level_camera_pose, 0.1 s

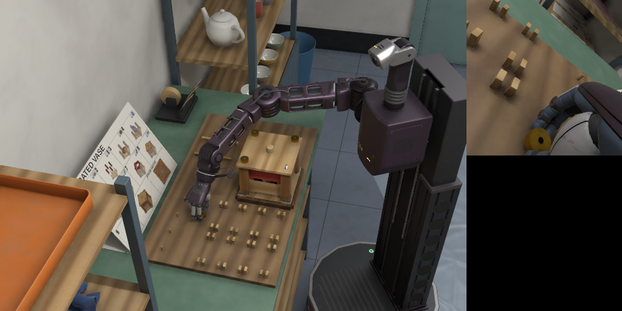R -157 1438 1323, 0 100 0, -51 0 -86, 19, tips 12 23 104, 20 54 105, 6 55 105, -8 33 51, -17 33 46. Base. Camera 1468, -3 67 74, 100 4 0
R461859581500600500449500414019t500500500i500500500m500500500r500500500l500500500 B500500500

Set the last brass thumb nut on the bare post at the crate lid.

R461859581500600500449500414004t501514496i499493498m500494497r500500498l500501498
